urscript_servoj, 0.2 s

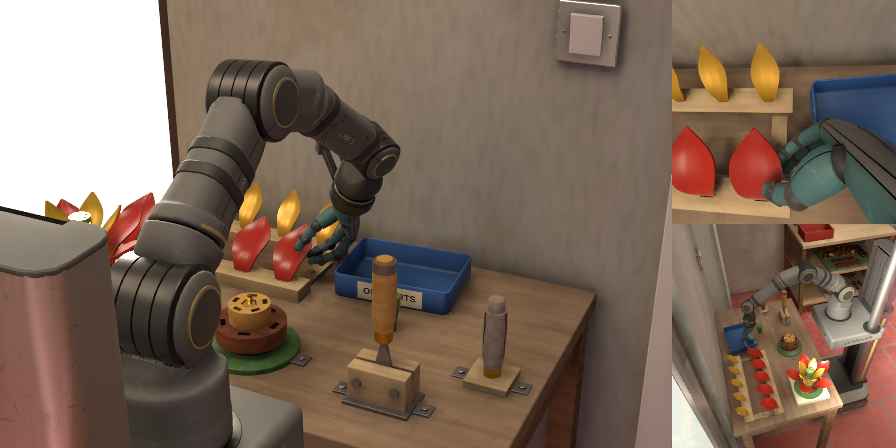R joints -4 47 -7 79 37 53 18, 558 103 863, -36 70 -62, 68 -26 -68, 20, tips 13 23 104, 17 55 105, 4 56 105. Torso joints 527. Base. Camera -697 -588 1592, 80 41 -43, 45 -89 -1
servoj([-0.0617, 0.8195, -0.1195, 1.3832, 0.6489, 0.9206, 0.3167])
rq_move(193)
set_thumb([0.013, 0.023, 0.104])
set_index([0.017, 0.055, 0.105])
set_middle([0.004, 0.056, 0.105])
set_torso([0.527])
set_base([0.000, 0.000, 0.0000])

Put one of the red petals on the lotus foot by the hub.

servoj([-0.0225, 0.8939, -0.0694, 1.3150, 0.6781, 1.0237, 0.2780])
rq_move(192)
set_index([0.017, 0.056, 0.105])
set_base([0.000, 0.000, 0.0001])
